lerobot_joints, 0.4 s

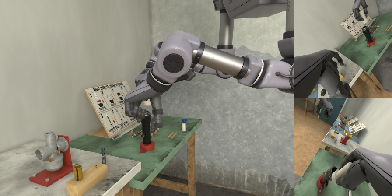R joints -5 5 120 31 -86 -37, 410 -203 242, -1 4 -100, 71 71 2, 20, tips 15 26 124, 22 60 125, 5 60 124, -12 43 56, -28 40 51. L joints -7 4 119 31 -79 -42, 418 201 233, 9 -4 -99, -69 72 -9, 34, tips 15 -13 112, 24 -80 113, 5 -43 74, -11 -40 66, -27 -37 59. Torso joints 598. Base. Camera 398 777 415, 1 -98 -18, -100 0 -6
{"right_j1.pos": -4.9, "right_j2.pos": 5.0, "right_j3.pos": 119.9, "right_j4.pos": 31.3, "right_j5.pos": -85.9, "right_j6.pos": -36.9, "right_grip.pos": 20, "right_thumb_x.pos": 15.3, "right_thumb_y.pos": 25.7, "right_thumb_z.pos": 124.4, "right_index_x.pos": 21.6, "right_index_y.pos": 60.1, "right_index_z.pos": 124.5, "right_middle_x.pos": 5.0, "right_middle_y.pos": 60.5, "right_middle_z.pos": 123.5, "right_ring_x.pos": -11.8, "right_ring_y.pos": 43.4, "right_ring_z.pos": 55.7, "right_little_x.pos": -27.7, "right_little_y.pos": 39.8, "right_little_z.pos": 50.7, "left_j1.pos": -7.0, "left_j2.pos": 3.6, "left_j3.pos": 119.2, "left_j4.pos": 31.2, "left_j5.pos": -79.0, "left_j6.pos": -41.8, "left_grip.pos": 35, "left_thumb_x.pos": 15.1, "left_thumb_y.pos": -12.9, "left_thumb_z.pos": 111.5, "left_index_x.pos": 23.8, "left_index_y.pos": -79.9, "left_index_z.pos": 112.8, "left_middle_x.pos": 5.0, "left_middle_y.pos": -43.3, "left_middle_z.pos": 73.9, "left_ring_x.pos": -11.3, "left_ring_y.pos": -39.9, "left_ring_z.pos": 65.9, "left_little_x.pos": -27.0, "left_little_y.pos": -37.4, "left_little_z.pos": 59.4, "t1.pos": 598.3, "forward.pos": 0.0, "left.pos": 0.0, "turn_left.pos": 0.0}

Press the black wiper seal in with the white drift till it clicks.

{"right_j1.pos": -4.9, "right_j2.pos": 5.1, "right_j3.pos": 119.9, "right_j4.pos": 31.6, "right_j5.pos": -85.7, "right_j6.pos": -36.8, "right_grip.pos": 5, "right_thumb_x.pos": 18.2, "right_thumb_y.pos": 53.0, "right_thumb_z.pos": 115.3, "right_index_x.pos": 20.6, "right_index_y.pos": 45.4, "right_index_z.pos": 118.7, "right_middle_x.pos": 5.0, "right_middle_y.pos": 47.7, "right_middle_z.pos": 116.8, "right_ring_x.pos": -11.6, "right_ring_y.pos": 43.5, "right_ring_z.pos": 55.6, "right_little_x.pos": -27.5, "right_little_y.pos": 39.9, "right_little_z.pos": 50.6, "left_j1.pos": -6.9, "left_j2.pos": 3.4, "left_j3.pos": 119.1, "left_j4.pos": 30.9, "left_j5.pos": -79.2, "left_j6.pos": -42.0, "left_grip.pos": 36, "left_thumb_x.pos": 15.0, "left_thumb_y.pos": -12.9, "left_thumb_z.pos": 111.4, "left_index_x.pos": 24.0, "left_index_y.pos": -79.9, "left_index_z.pos": 112.8, "left_middle_x.pos": 5.0, "left_middle_y.pos": -43.3, "left_middle_z.pos": 73.7, "left_ring_x.pos": -11.3, "left_ring_y.pos": -39.9, "left_ring_z.pos": 66.0, "left_little_x.pos": -27.2, "left_little_y.pos": -37.2, "left_little_z.pos": 59.4, "t1.pos": 598.3, "forward.pos": 2.9, "left.pos": 13.4, "turn_left.pos": 2.3}
